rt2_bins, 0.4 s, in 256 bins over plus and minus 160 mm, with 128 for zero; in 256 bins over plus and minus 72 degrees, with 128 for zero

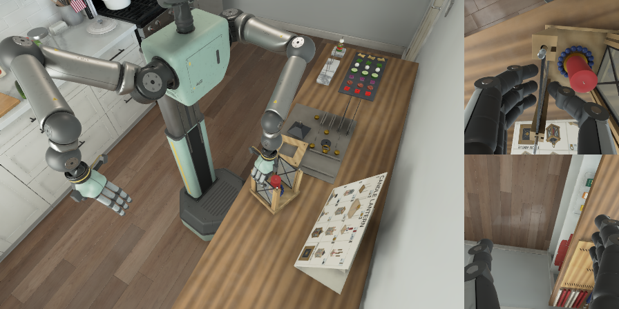R 201 -593 423, 1 0 -100, 91 41 1, 126, tips 0 -75 145, 23 74 147, 0 74 147, -23 74 147. L 476 -99 177, -2 -13 -99, 21 97 -14, 12, tips 0 17 145, 23 -13 146, 0 -13 146, -23 -13 146. Base. Camera 810 -639 1188, -41 44 -80, 78 62 -6

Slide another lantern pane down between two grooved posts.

0 128 128 128 128 128 128 0 128 128 128 128 128 128 128 128 128 128 128 128 128 129 149 128 128 128 219 128 128 128 128 127 128 128 125 128 128 126 128 128 128 128
